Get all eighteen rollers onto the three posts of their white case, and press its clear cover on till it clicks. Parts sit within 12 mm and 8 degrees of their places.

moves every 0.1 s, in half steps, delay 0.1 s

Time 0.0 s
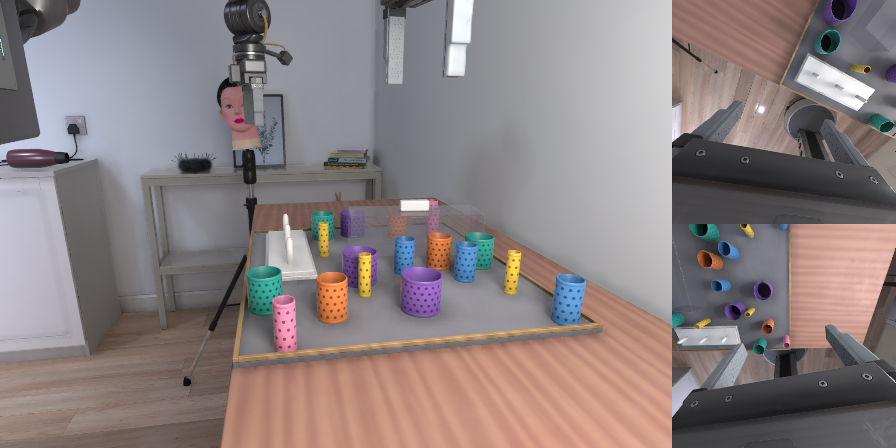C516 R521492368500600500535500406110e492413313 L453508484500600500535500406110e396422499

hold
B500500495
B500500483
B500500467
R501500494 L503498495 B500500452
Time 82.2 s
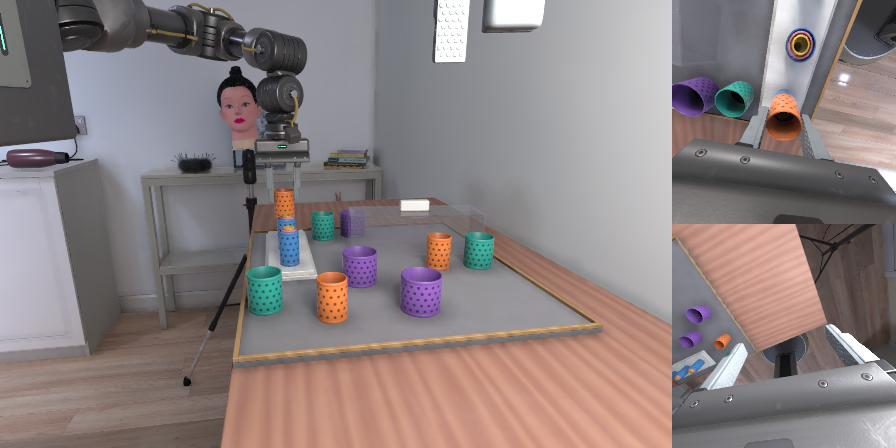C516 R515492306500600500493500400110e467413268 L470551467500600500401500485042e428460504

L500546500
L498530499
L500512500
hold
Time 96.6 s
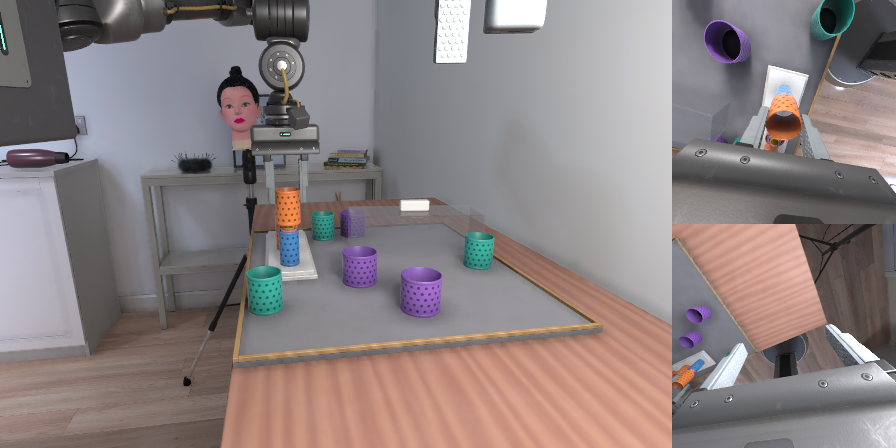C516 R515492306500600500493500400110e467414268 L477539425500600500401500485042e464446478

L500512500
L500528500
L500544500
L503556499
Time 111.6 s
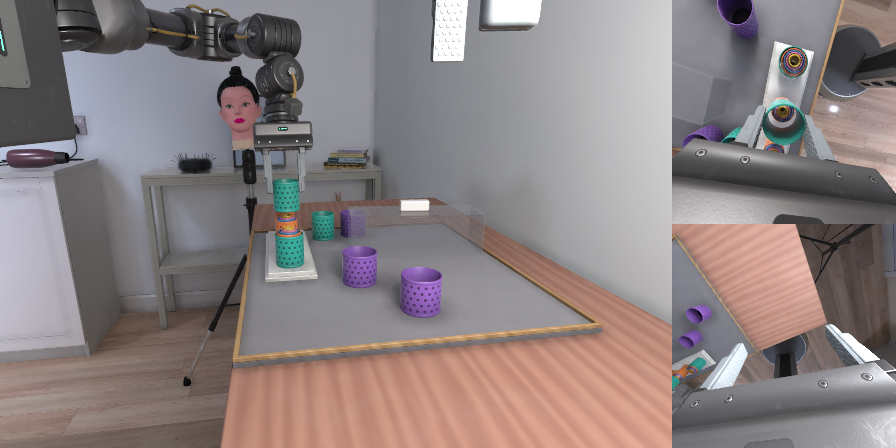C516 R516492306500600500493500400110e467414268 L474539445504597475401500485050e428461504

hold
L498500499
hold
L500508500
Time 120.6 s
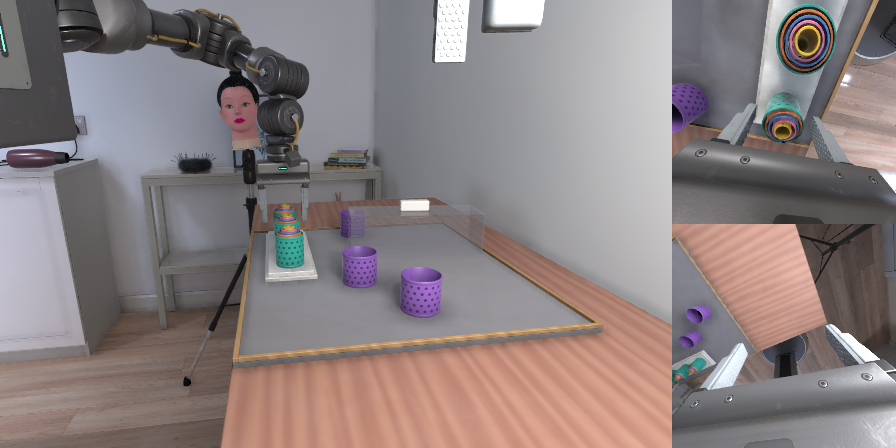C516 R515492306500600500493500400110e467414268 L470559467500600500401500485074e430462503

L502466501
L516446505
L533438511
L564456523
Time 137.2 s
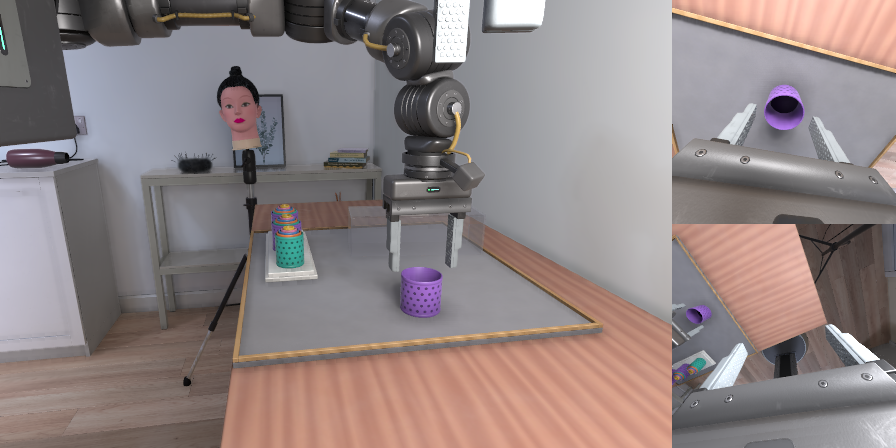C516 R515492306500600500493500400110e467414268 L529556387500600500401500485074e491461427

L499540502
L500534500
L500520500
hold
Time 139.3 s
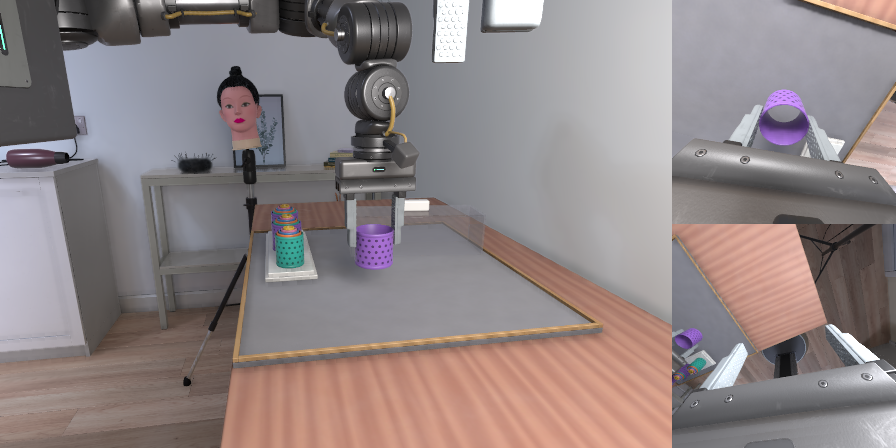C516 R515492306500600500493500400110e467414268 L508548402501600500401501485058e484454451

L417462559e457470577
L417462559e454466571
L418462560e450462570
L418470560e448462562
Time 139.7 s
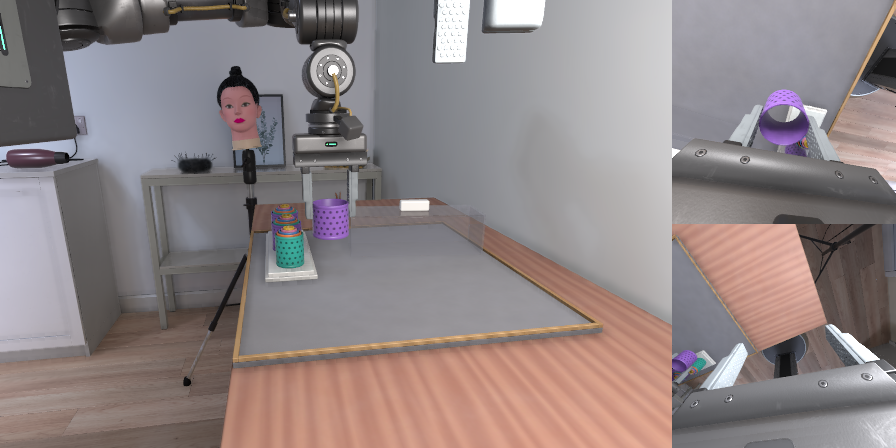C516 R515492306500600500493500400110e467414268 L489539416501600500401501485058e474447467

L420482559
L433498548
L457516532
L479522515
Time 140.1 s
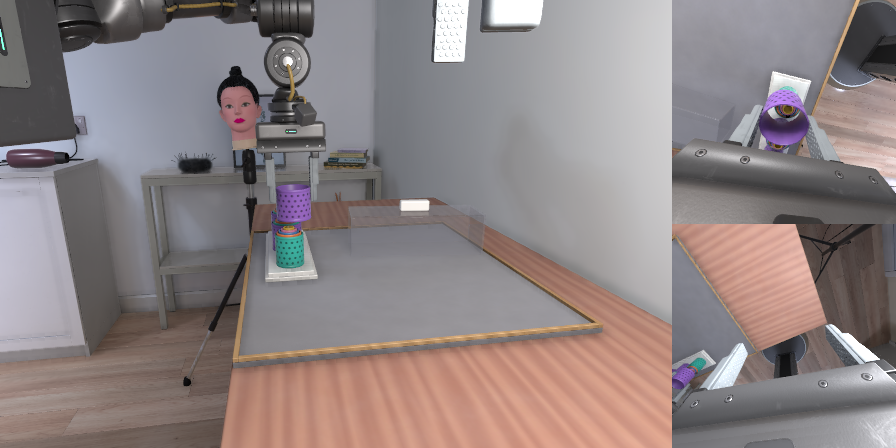C516 R515492306500600500493500400110e467414268 L477540424500600500401500485058e465446478

hold
hold
hold
hold
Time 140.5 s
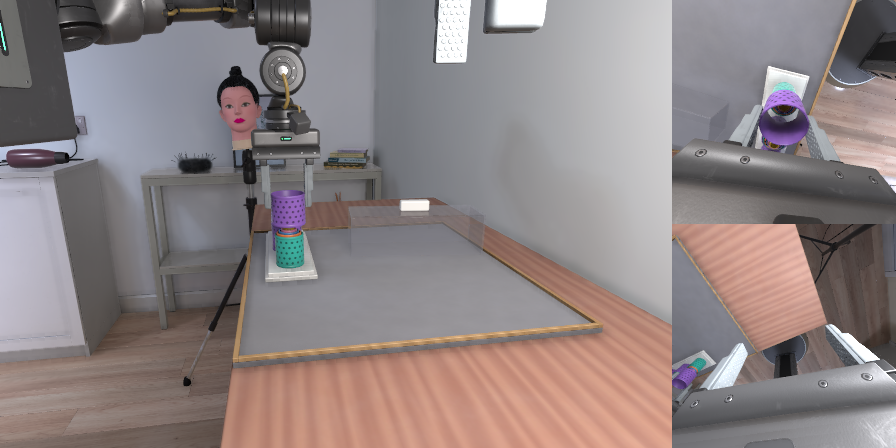C516 R516492306500600500493500400110e467414268 L477541424500600500401500485058e465447478

L499512502
L498526503
L499544502
L500556500
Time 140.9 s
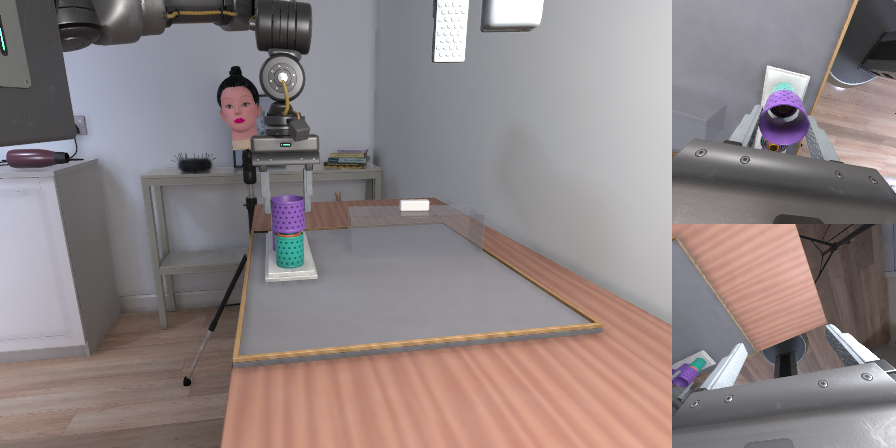C516 R515492306500600500493500400110e467414268 L477546425500600500401500485058e466450478

L500564500
L500562500e510538495
L500548500e508526495
L500530500
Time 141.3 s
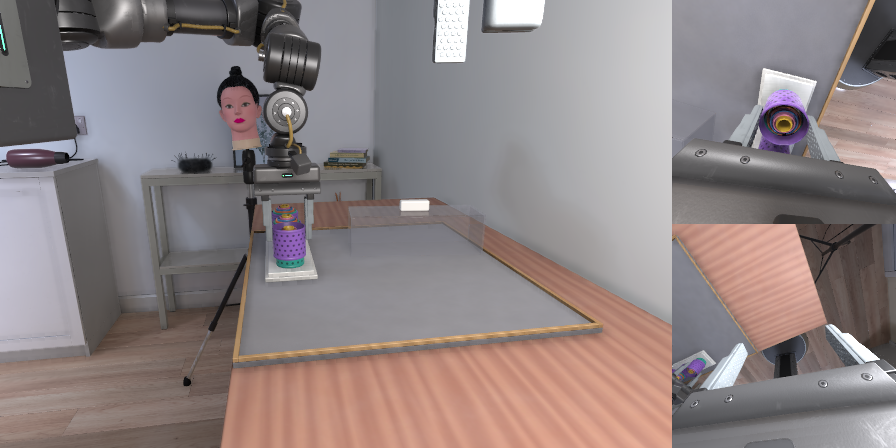C516 R516492306500600500493500400110e467414268 L477559425500600500401500485058e468458476

L498514499
hold
hold
hold
L500500500500500500509
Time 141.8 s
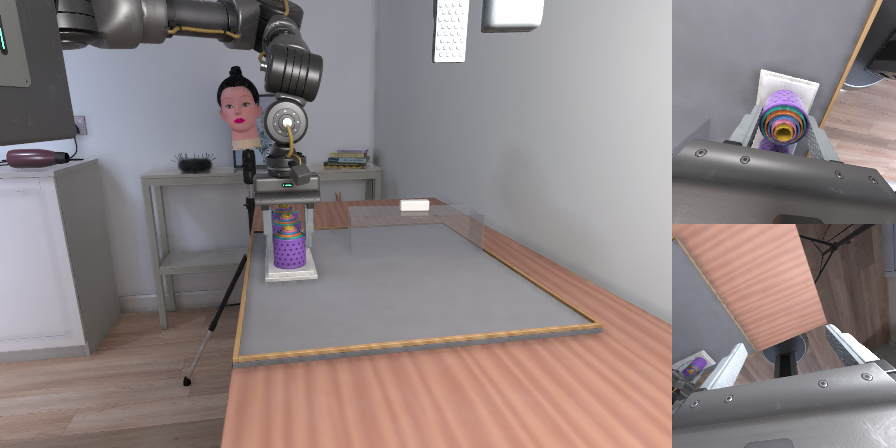C516 R515492306500600500493500400110e467414268 L477560425500600500401500485058e469460476

L500498500
hold
hold
L500490500
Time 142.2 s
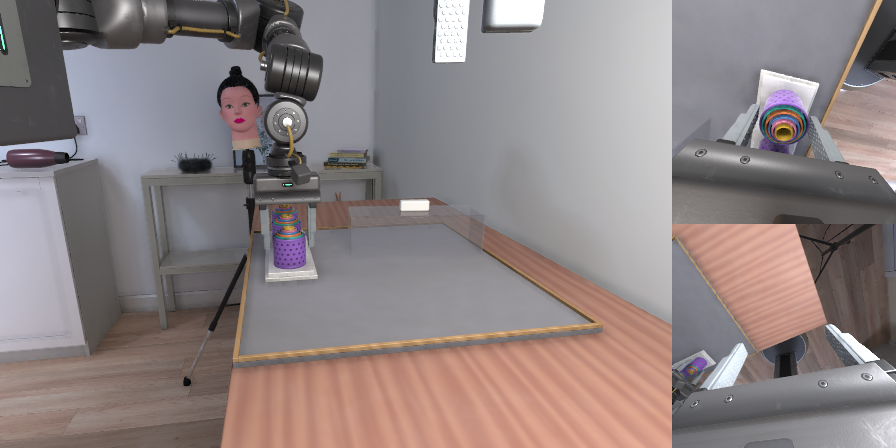C516 R515492306500600500493500400110e467414268 L477559425500600500401500485067e469460476

L500476500
L503454502500498500500
L507432504500494500500
L520430510500486500500
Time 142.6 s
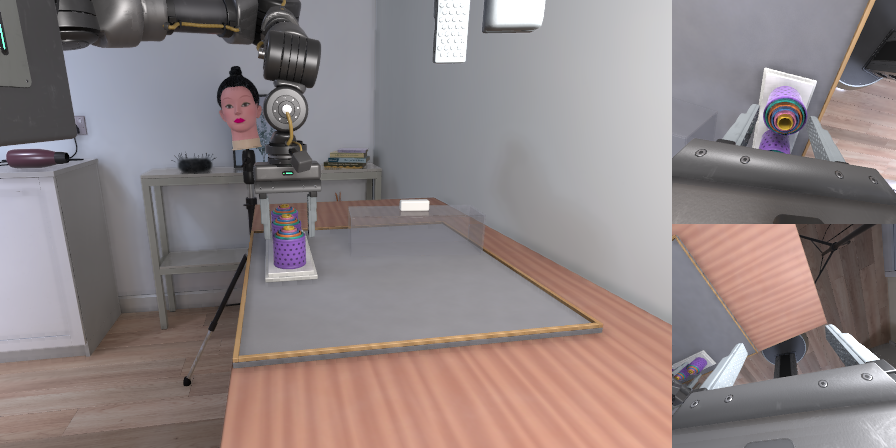C516 R516492306500600500493500400110e467414268 L478551425500600500401500483067e467454478

L536456517500476500500
L549480523500466500500
L554490526500462500500e496490500
L556492527500462500500e497490501
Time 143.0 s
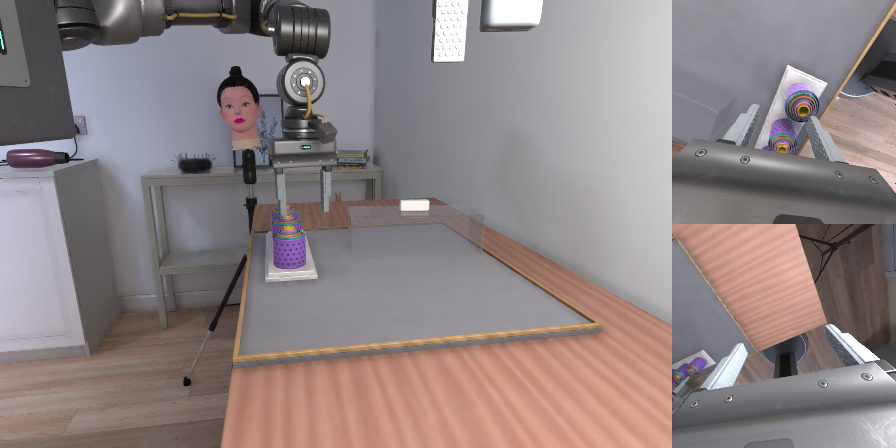C516 R516492306500600500493500400110e467414268 L488544430500600500409500459067e464450479

L556492527500462500500
L554492526500464500500
L556494527501462498500
L556494527501462498500
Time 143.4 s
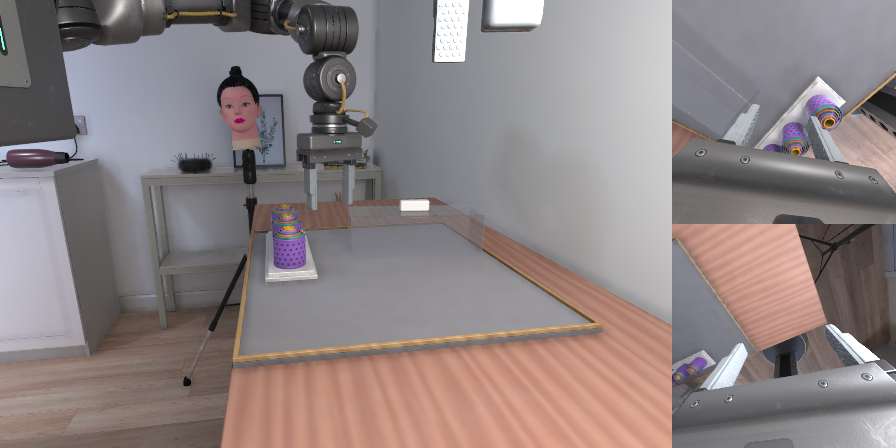C516 R515492306500600500493500400110e467414268 L499543435500600500421500439067e465449479

L556492527500462500500
L554492526500464500500
L554492526501464498500
L554494526501462498500
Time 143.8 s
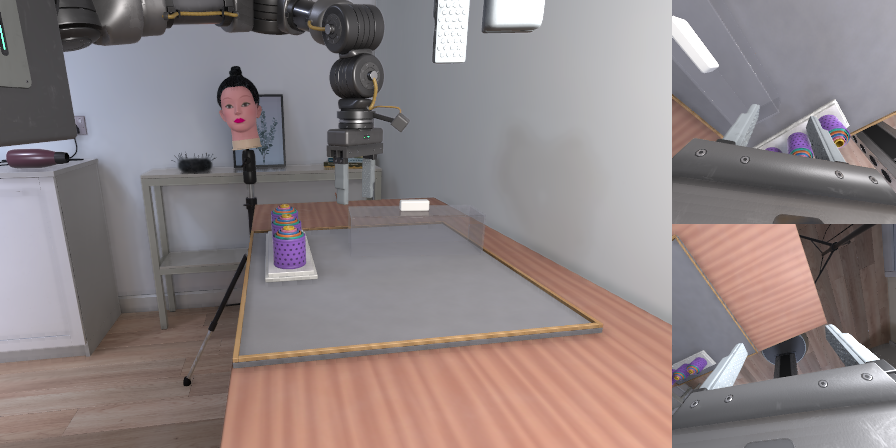C516 R515492306500600500493500400110e467414268 L512541442500600500443500418067e467449477

L554494526500462500500e518496478
L555494525500462500500
L557496526501464498500
L554498526501464498500
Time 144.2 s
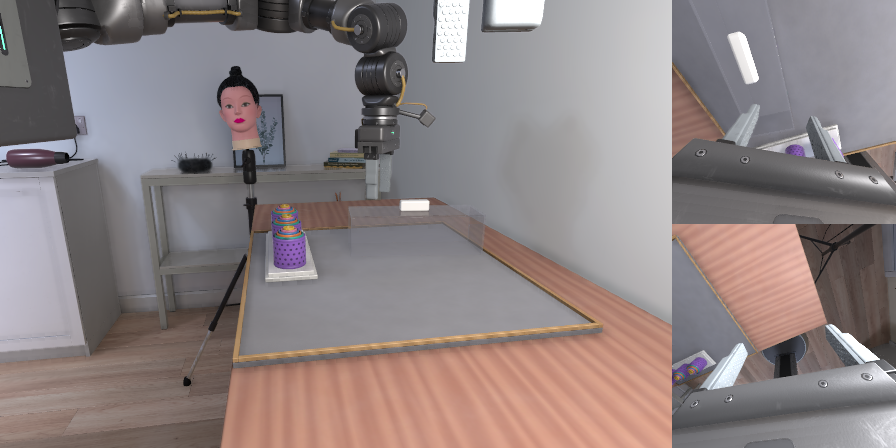C516 R515492306500600500493500400110e467414268 L523540447500600500468500405067e471450472

L554500526500462500500
L554500526500462500500
L554502526501464498500
L546504524501470498500
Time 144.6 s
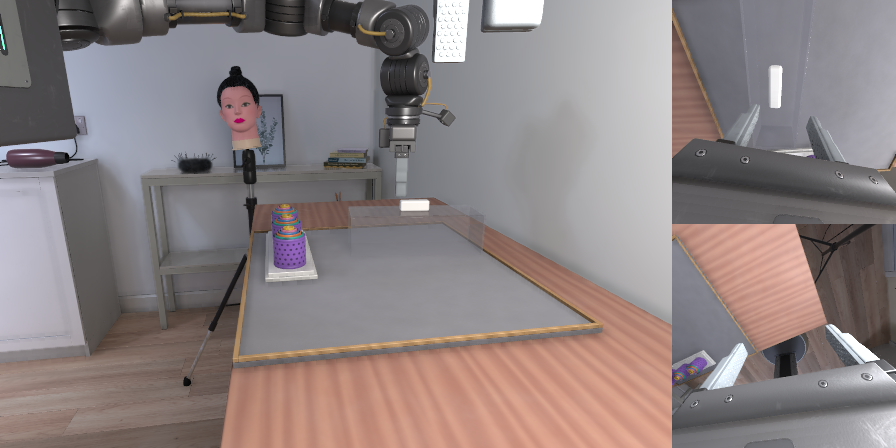C516 R515492306500600500493500400110e467414268 L533540452500600500491500400067e476452464

L533510515500476500500
L520510510500486500500
hold
hold
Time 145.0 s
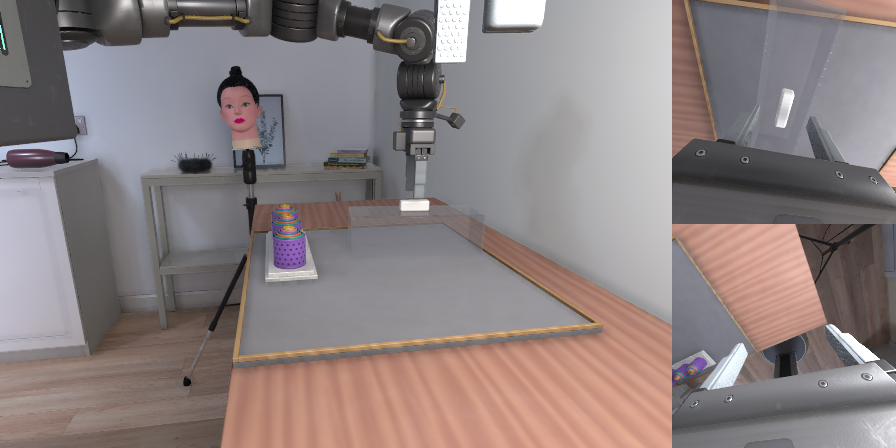C516 R516492306500600500493500400110e467414268 L538542454500600500503500400067e480455459

L498500499501500498500
hold
L500500500
L502502501500500500465
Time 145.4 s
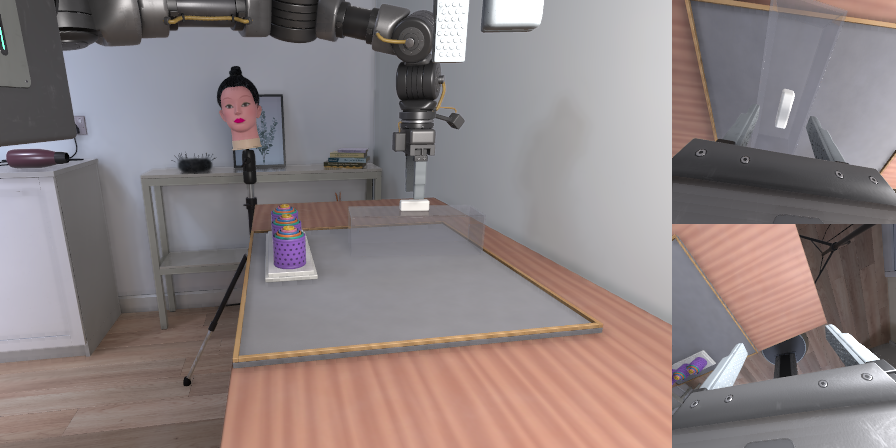C516 R515492306500600500493500400110e467414268 L538542454500600500503500400067e479455460

L500516500
L501532498
L501538498
L500532500
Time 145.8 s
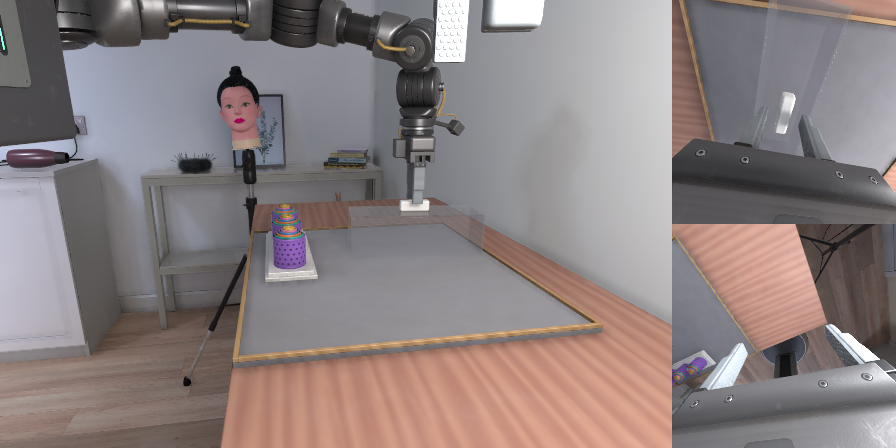C516 R515492306500600500493500400110e467414268 L538547454500600500503500400032e480458459

L500518500
hold
hold
hold
hold
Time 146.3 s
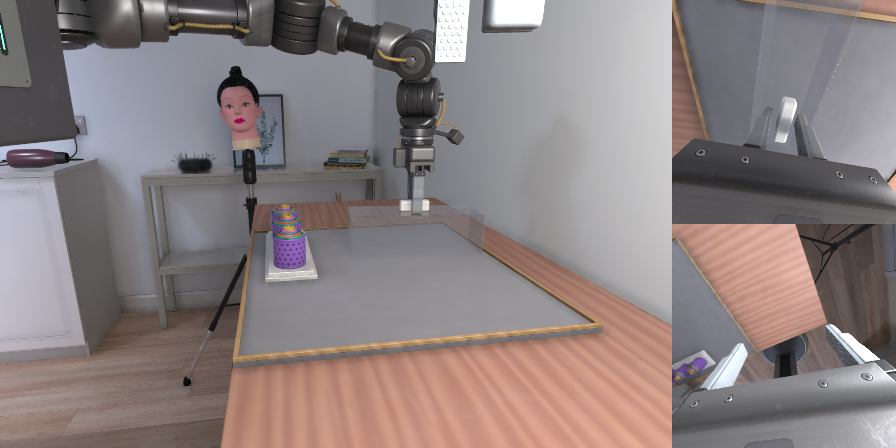C516 R515492306500600500493500400110e467414268 L538550454500600500503500400032e480460459

L500500500500500500478
hold
hold
hold
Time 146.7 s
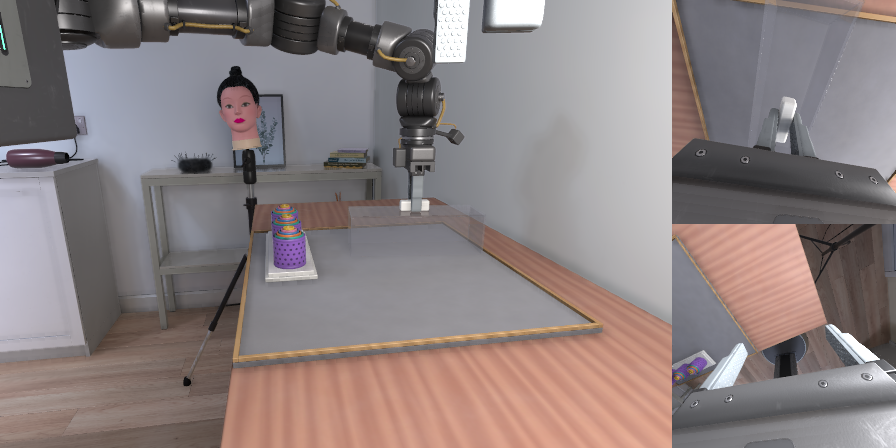C516 R515492306500600500493500400110e467414268 L539550454500600500503500400017e480460459

L498496499
L498482499
L494464499500504500500
L474452496500516500500e481456528
L454450495500528500500
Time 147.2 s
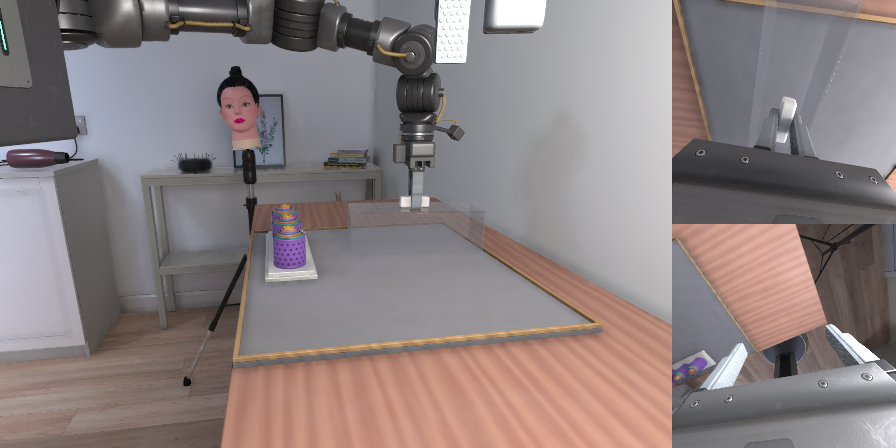C516 R516492306500600500493500400110e467414268 L538545454500600500500500400017e478455462

L442454495500534500500
L440462494500538500500
L440466491499538502500
L440466491499538502500
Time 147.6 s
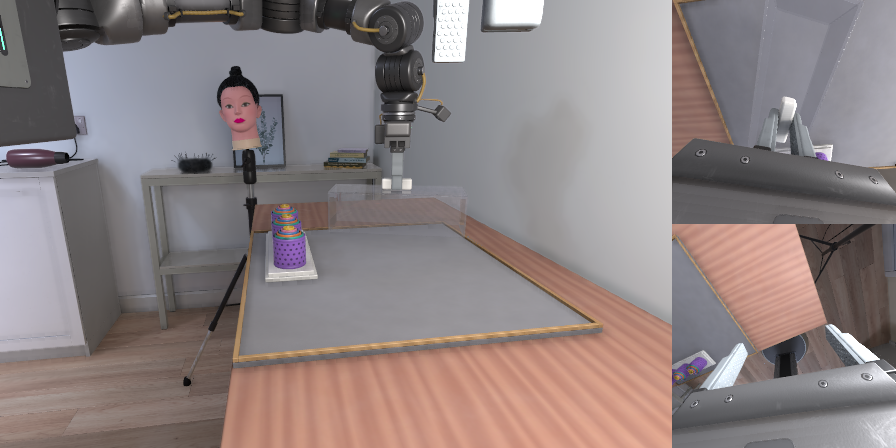C516 R515492306500600500493500400110e467414268 L526537453501600500475500403017e470448473

L440466491500538500500
L440466491500538500500
L439466493500538500500e463472529
L440468494499538502500e465464523
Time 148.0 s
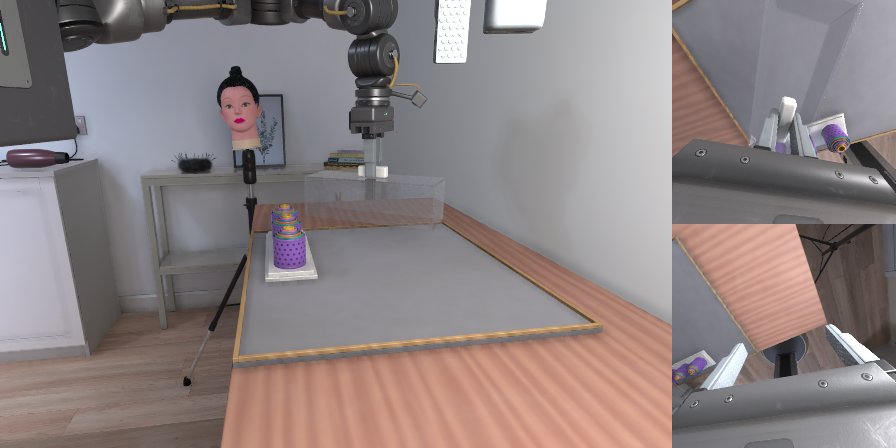C516 R515492306500600500493500400110e467414268 L514530451501600500449500414017e462443481

L440476491499540502500e465470523
L440482491500538500500e467486524
L440488491502538501500e468494525
L440492494500538500500e470500522
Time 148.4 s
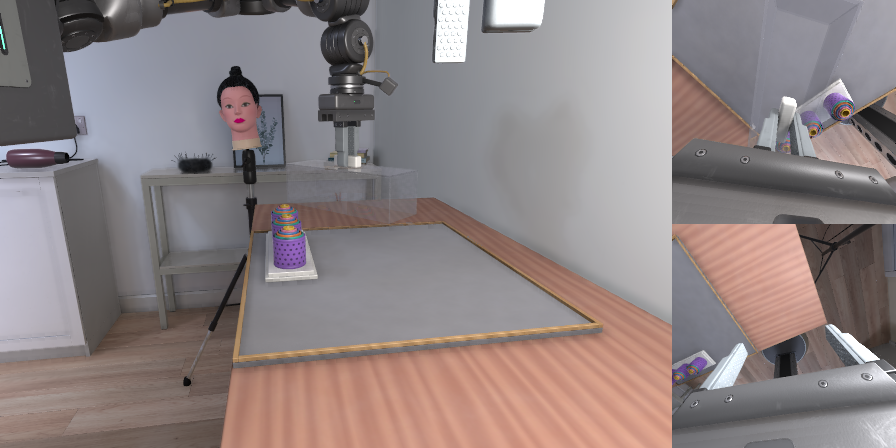C516 R516492306500600500493500400110e467414268 L501526449501600500427500431017e454439486

L441494492499538502500e469500523
L440496491499536502500e470500522
L440496491500536500500
L441496492500538500500
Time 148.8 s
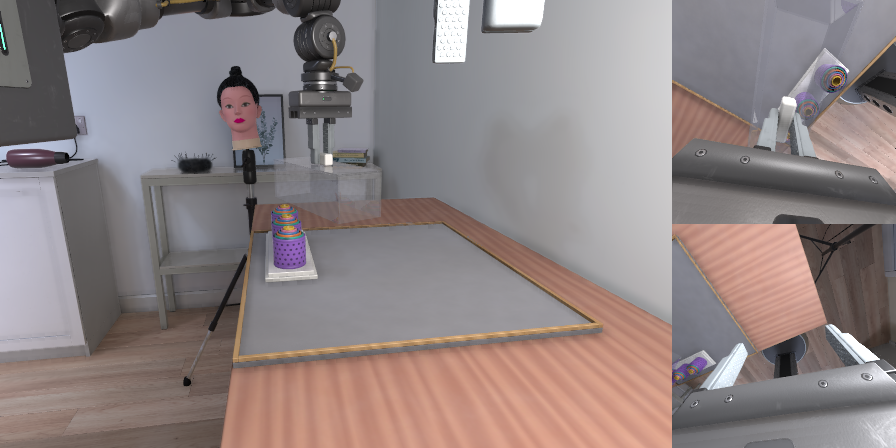C516 R516492306500600500493500400110e467413268 L488525448500600500411500454017e448439491

L441494492500538500500
L443498493500536500500
L456506494500528500500
L470512496499518502500
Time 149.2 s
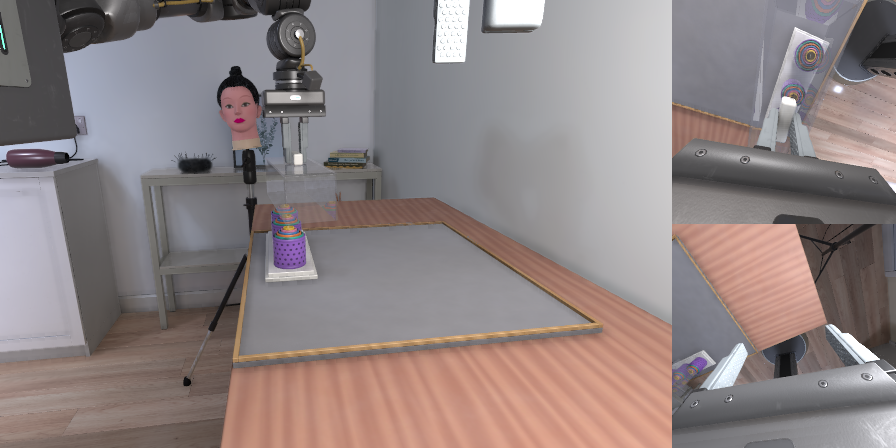C516 R515492306500600500493500400110e467414268 L477525446501600500402501479017e442441495

L486508496501508503500
hold
hold
hold
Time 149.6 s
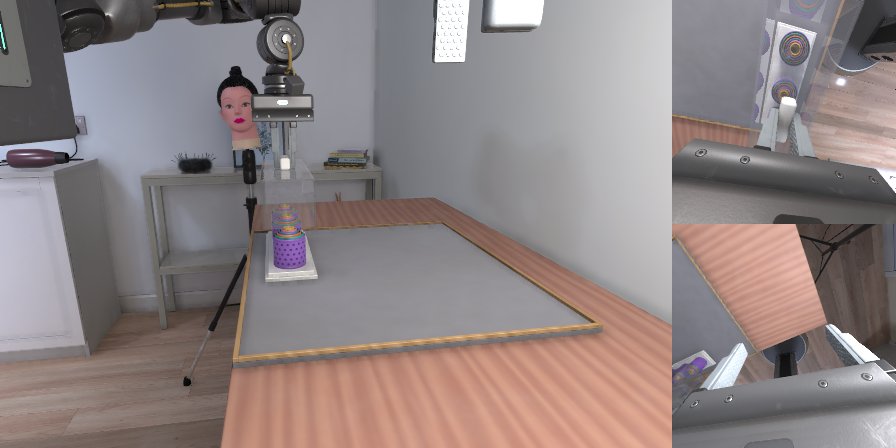C516 R516492306500600500493500400110e467413268 L474526446500600500401500485017e442442495

hold
L497518501499500497500
L498540499
L497560501e511522497
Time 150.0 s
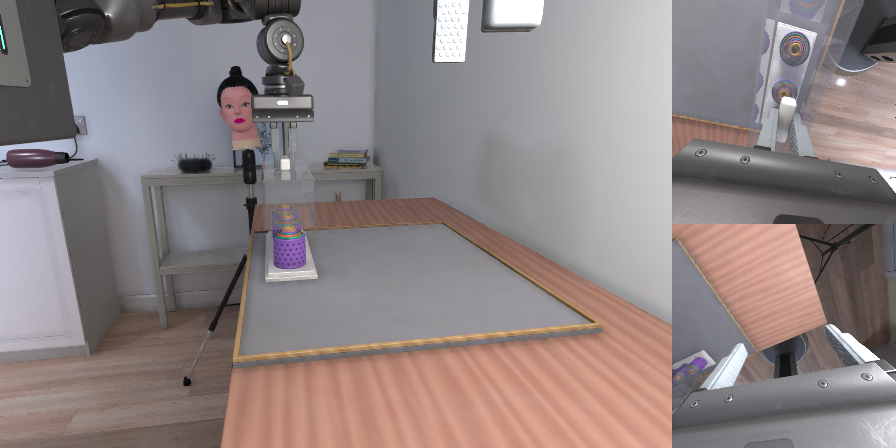C516 R515492306500600500493500400110e467413268 L474530446501600500401501485017e443444495

L500566500
L500560500
L500546500
L500532500
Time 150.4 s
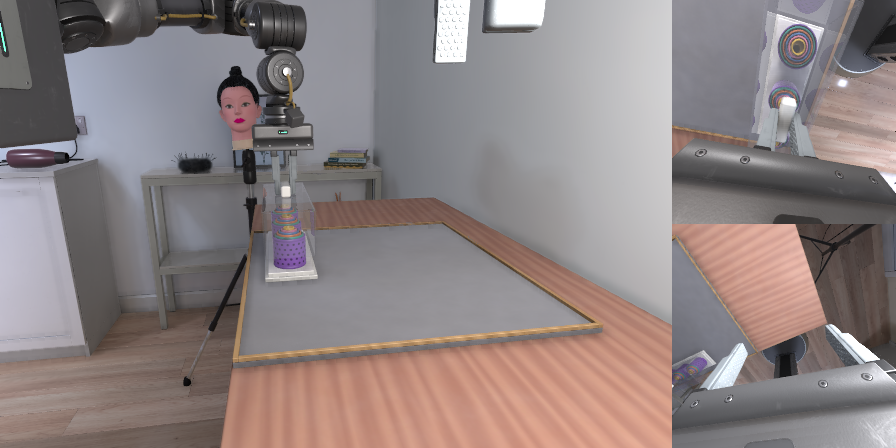C516 R516492306500600500493500400110e467414268 L474542446500600500401500485017e446449494

L500520500
L499514497
L499510497
L500506500
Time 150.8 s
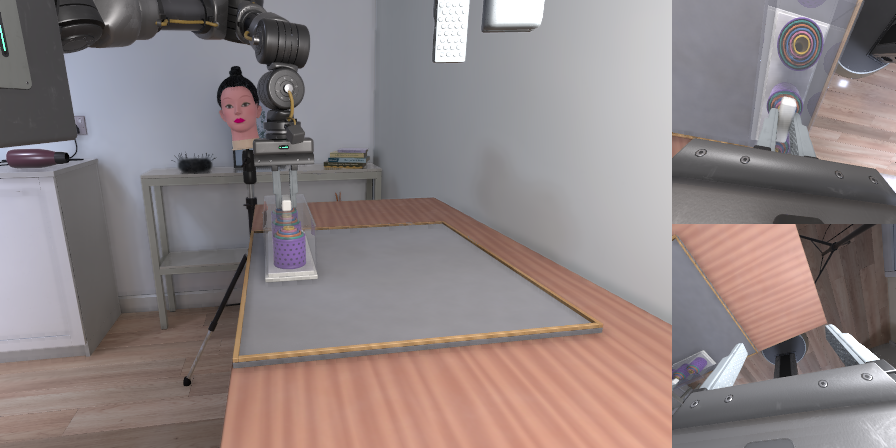C516 R515492306500600500493500400110e467414268 L474547446501600500401501485017e447451494

L500500500
hold
hold
L500502500
L500508500
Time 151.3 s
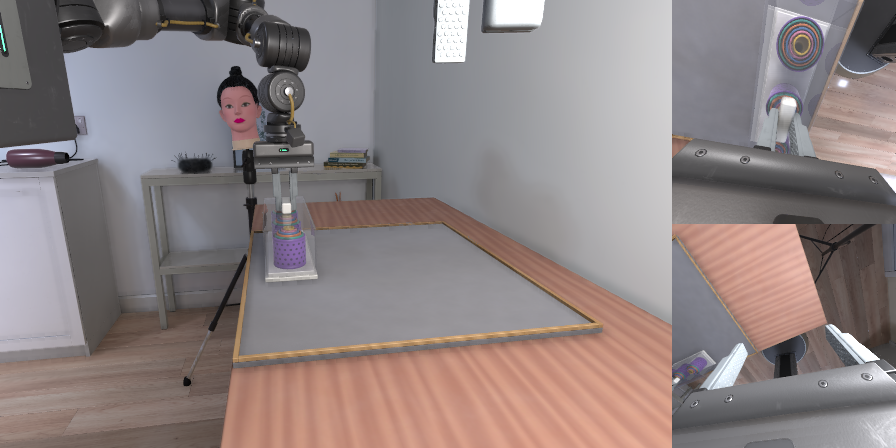C516 R515492306500600500493500400110e467414268 L474547446500600500401500485017e447452494

L500512500
L500516500
L500520500
L499520502
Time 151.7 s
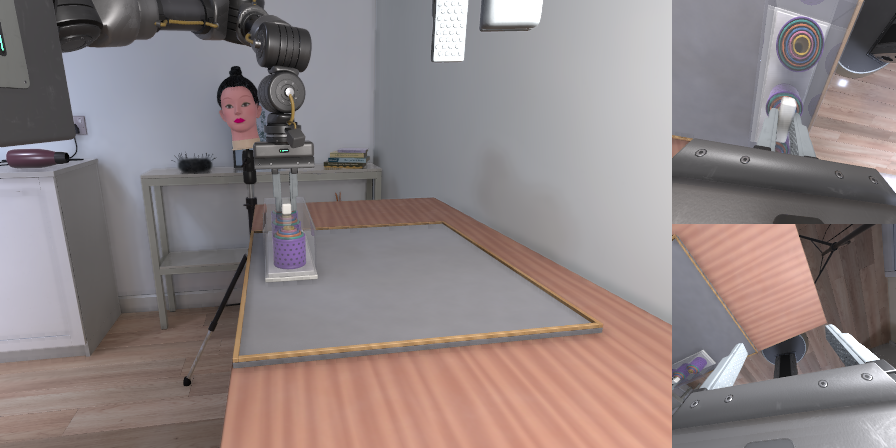C516 R515492306500600500493500400110e467414268 L474548446500600500401500485017e448452493

L497520501
hold
hold
L497510501
L497502501
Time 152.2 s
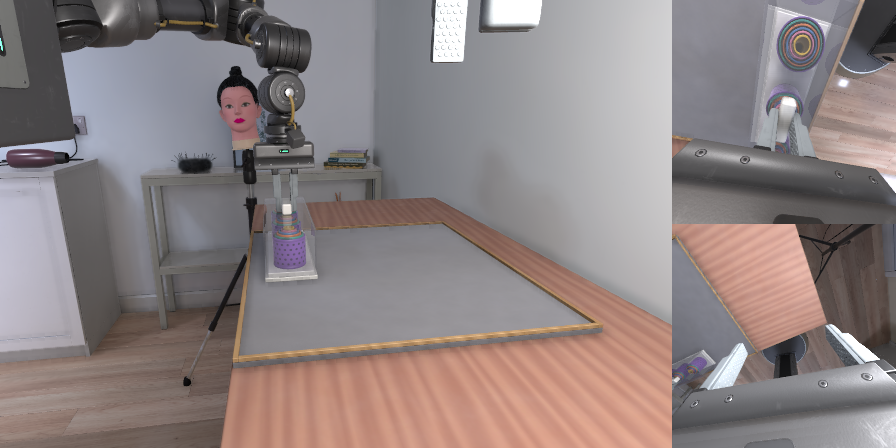C516 R515492306500600500493500400110e467414268 L474548446501600500401501485017e447452494

L497498501
L498494499
hold
hold
hold
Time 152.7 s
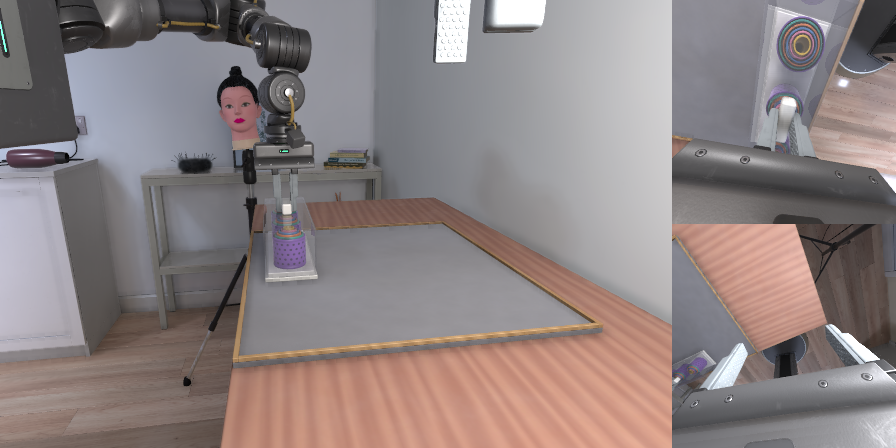C516 R516492306500600500493500400110e467414268 L474548446501600500401501485017e447452494

L498498499
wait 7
L500498500500500500528
hold
hold
L498498499
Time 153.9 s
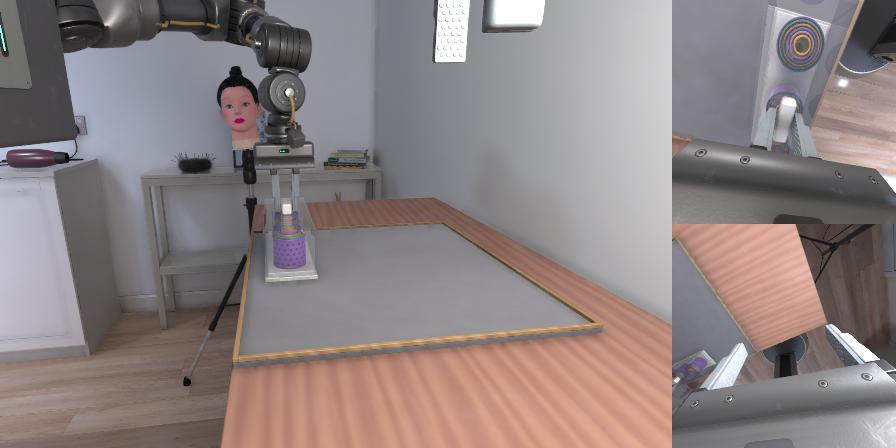C516 R515492306500600500493500400110e467414268 L474548446500600500401500485037e447452494

hold
L499488502
L499470502
L500444500
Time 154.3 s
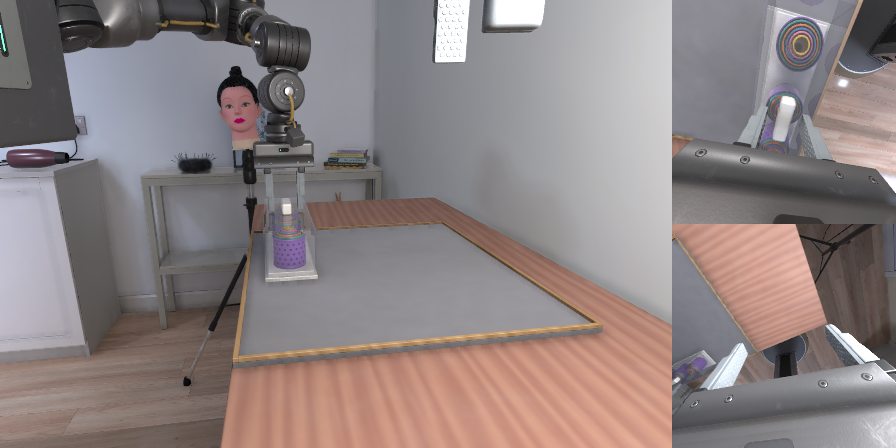C516 R516492306500600500493500400110e467414268 L474546446500600500401500485045e446451494

L501422498
L501410498
L498410499e481458500
L499424502e482456498
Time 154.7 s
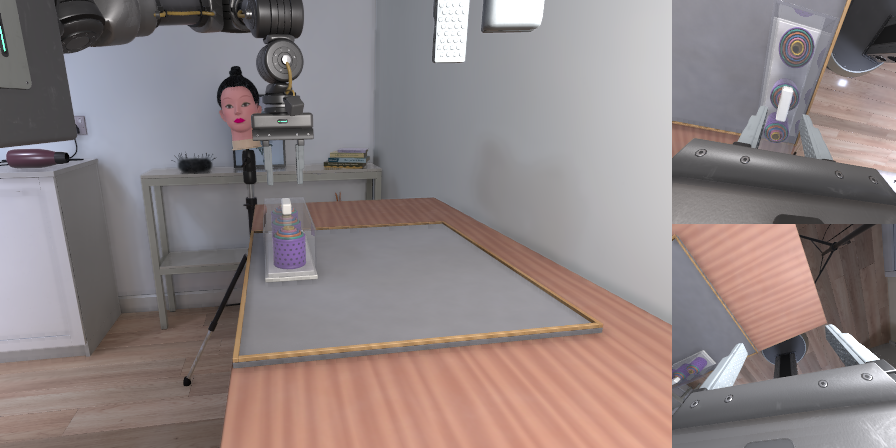C516 R515492306500600500493500400110e467414268 L474530446501600500401501485045e442443495

L500446500e487456494
L500470500e491468495
L500488500
hold
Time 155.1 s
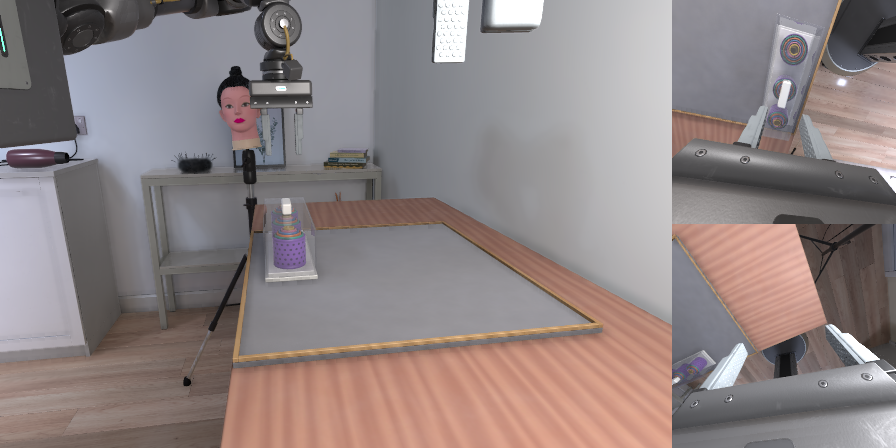C516 R515492306500600500493500400110e467414268 L474520446501600500401501485045e440437494

L500500500
hold
hold
hold
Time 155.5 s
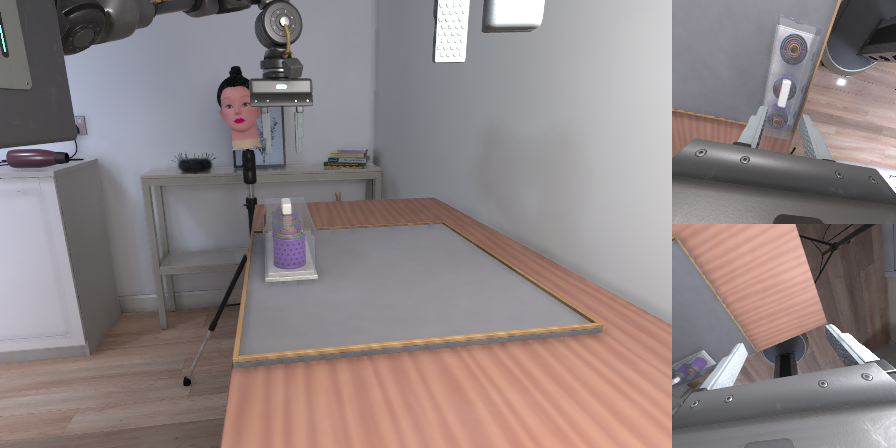C516 R515492306500600500493500400110e467414268 L474520446500600500401500485045e440437494

hold
hold
hold
hold
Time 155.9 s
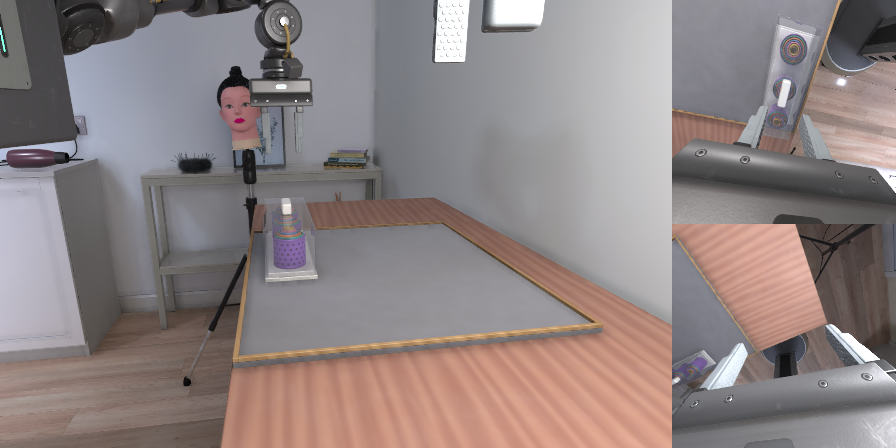C516 R515492306500600500493500400110e467414268 L474520446500600500401500485045e440437494

done
